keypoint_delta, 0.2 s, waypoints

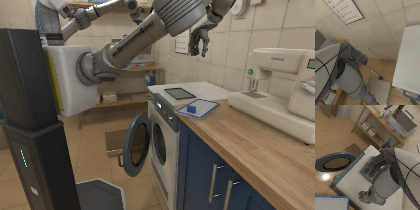R 188 57 826, 1 100 1, -48 0 88, 45, tips 14 21 134, 25 82 136, 6 82 135, -11 85 131. L -106 -12 1333, 0 100 0, -45 0 -89, 104, tips 9 10 133, 25 -112 135, 6 -113 135, -11 -113 131. Camera 1211, 0 35 94, 100 0 0

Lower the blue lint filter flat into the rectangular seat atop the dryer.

R497509489510500499487501494t499497500i500502499m500501500 L500500500500500500500500500
